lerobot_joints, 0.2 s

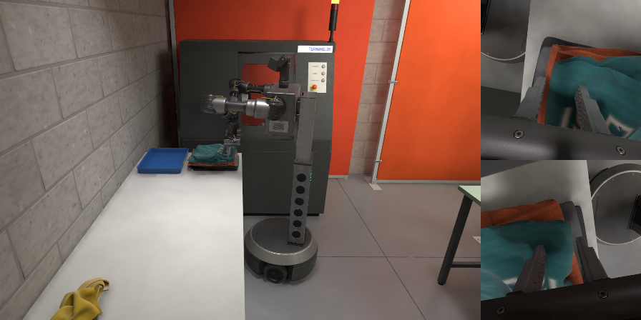R joints 95 10 -118 116 -63 -7 89, 409 -94 106, 0 0 -100, -97 -24 0, 40. L joints 95 8 -118 124 -64 -12 127, 365 92 105, 1 0 -100, 97 25 1, 40. Torso joints 795. Base. Camera -196 2080 934, 23 -89 -39, -97 -25 1
{"right_j1.pos": 95.1, "right_j2.pos": 10.1, "right_j3.pos": -118.2, "right_j4.pos": 116.0, "right_j5.pos": -62.8, "right_j6.pos": -6.9, "right_j7.pos": 88.8, "right_grip.pos": 36, "left_j1.pos": 94.5, "left_j2.pos": 7.6, "left_j3.pos": -118.4, "left_j4.pos": 124.0, "left_j5.pos": -64.2, "left_j6.pos": -11.5, "left_j7.pos": 127.0, "left_grip.pos": 36, "t1.pos": 795.0, "forward.pos": 0.0, "left.pos": 0.0, "turn_left.pos": 0.0}

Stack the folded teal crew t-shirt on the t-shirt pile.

{"right_j1.pos": 94.0, "right_j2.pos": 9.9, "right_j3.pos": -118.7, "right_j4.pos": 115.2, "right_j5.pos": -62.5, "right_j6.pos": -7.9, "right_j7.pos": 88.2, "right_grip.pos": 36, "left_j1.pos": 93.3, "left_j2.pos": 7.5, "left_j3.pos": -119.0, "left_j4.pos": 123.1, "left_j5.pos": -64.0, "left_j6.pos": -12.6, "left_j7.pos": 126.3, "left_grip.pos": 36, "t1.pos": 794.9, "forward.pos": 0.1, "left.pos": 0.0, "turn_left.pos": 0.0}
